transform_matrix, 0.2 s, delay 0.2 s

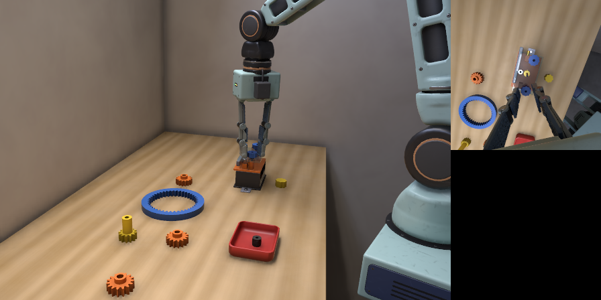R 437 -39 103, 0 -1 -100, -63 -78 0, 32. Base. Camera -37 765 397, 54 -78 -31, -82 -58 3
matrix: 0.776 -0.631 0.002 0.437 -0.631 -0.776 -0.008 -0.039 0.006 0.005 -1.000 0.103; gripper: 0.032
base: 0.000 0.000 0.000

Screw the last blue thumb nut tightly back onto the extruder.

matrix: 0.752 -0.660 0.000 0.437 -0.660 -0.752 -0.008 -0.039 0.005 0.006 -1.000 0.104; gripper: 0.000
